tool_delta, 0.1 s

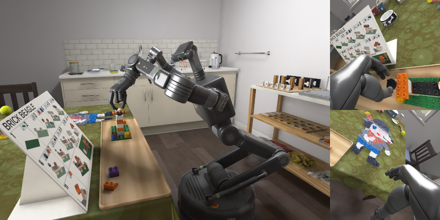R -163 197 1430, 0 100 0, -99 0 -13, 96, tips 15 -12 123, 21 106 124, 4 106 125, -13 107 122, -28 104 102. L -222 241 941, -3 100 -1, 72 3 70, 26, tips 15 -25 125, 24 -67 126, 6 -66 126, -10 -40 66, -21 -39 60. Base. Camera 403, 0 27 96, 100 2 0

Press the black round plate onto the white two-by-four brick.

R500499500 L502502500502499482495t500498500i500503500m500502500r500500500l500500500
